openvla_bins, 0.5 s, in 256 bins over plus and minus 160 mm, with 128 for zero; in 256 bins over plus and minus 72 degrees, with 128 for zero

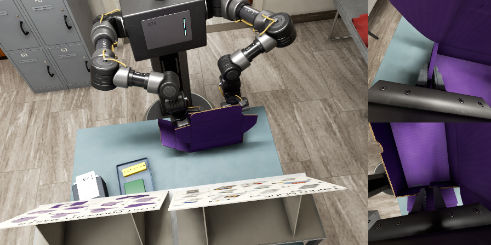R 14 32 1429, 23 53 82, 22 79 -57, 20. L 236 17 1452, 24 88 41, -97 25 2, 12. Base. Camera 1279, -8 -55 -83

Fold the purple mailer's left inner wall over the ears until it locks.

123 121 115 128 128 128 49 129 132 133 128 128 129 62 128 128 128
